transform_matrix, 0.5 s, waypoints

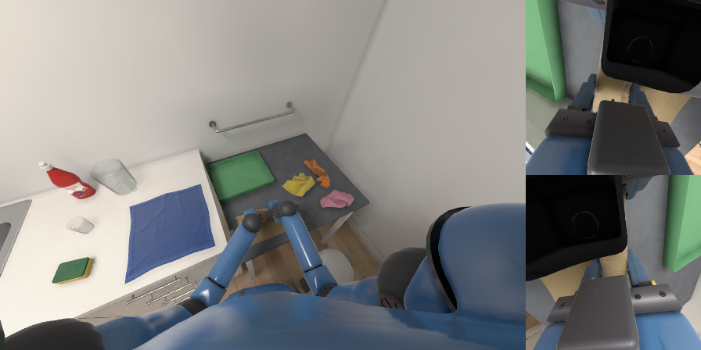R 493 -118 814, 43 20 -88, 86 19 47, 47. L 473 -22 815, 48 -1 -88, -86 -18 -47, 60. Base. Head -10 52. Camera 104 -13 1636, 61 -11 -79, -17 -98 0
right matrix: -0.255 0.864 0.434 0.493 0.963 0.185 0.197 -0.118 0.090 0.468 -0.879 0.814; gripper: 0.047
left matrix: 0.153 -0.864 0.480 0.473 -0.984 -0.179 -0.010 -0.022 0.094 -0.470 -0.877 0.815; gripper: 0.060
base: 0.000 0.000 0.000
head: -0.176 0.909

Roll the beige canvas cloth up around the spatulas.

right matrix: -0.230 0.956 0.183 0.500 0.968 0.206 0.141 -0.116 0.097 0.210 -0.973 0.805; gripper: 0.045
left matrix: 0.174 -0.959 0.225 0.480 -0.979 -0.192 -0.060 -0.021 0.101 -0.210 -0.972 0.805; gripper: 0.057
